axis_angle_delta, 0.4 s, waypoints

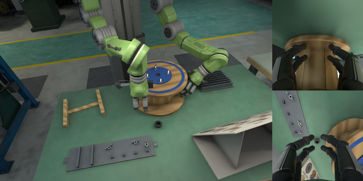R 483 -164 161, -1 1 -100, -90 43 2, 16, tips 18 -16 146, 18 16 147, -18 16 147, -18 -16 147. L 386 116 44, -27 -64 -72, 92 -39 0, 60, tips 19 38 147, 18 -38 146, -18 -38 147, -18 38 147. Base. Camera 887 -326 660, -68 25 -68, 42 90 -9

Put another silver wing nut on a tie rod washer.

right position: 6.2 -5.5 -6.7; rotation: -0.01 -0.07 1.00 12.8; gripper: 1.6; thumb: 0.0 -0.1 0.0; index: 0.0 -0.1 0.0; middle: 0.0 0.0 0.0; ring: 0.0 -0.1 0.0
left position: -0.1 0.0 -0.6; rotation: -0.19 0.91 -0.37 0.3; gripper: 4.5; thumb: 0.1 0.0 0.0; index: 0.0 0.3 0.0
base: 0.0 0.0 0.0
